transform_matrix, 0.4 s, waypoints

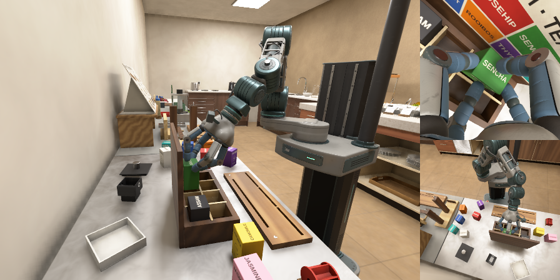R 620 6 142, 58 -19 -79, -30 -95 0, 50, tips 0 -34 157, 25 0 153, 0 36 157, -26 0 154. Camera 870 507 376, -49 -82 -28, -86 51 2
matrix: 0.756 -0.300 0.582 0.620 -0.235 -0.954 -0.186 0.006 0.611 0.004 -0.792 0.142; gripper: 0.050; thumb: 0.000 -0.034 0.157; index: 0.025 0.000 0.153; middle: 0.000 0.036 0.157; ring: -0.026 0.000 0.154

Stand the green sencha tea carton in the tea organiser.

matrix: 0.758 -0.298 0.581 0.619 -0.232 -0.955 -0.186 0.007 0.610 0.006 -0.792 0.131; gripper: 0.036; thumb: 0.000 -0.027 0.155; middle: 0.002 0.024 0.153; ring: -0.025 0.001 0.154
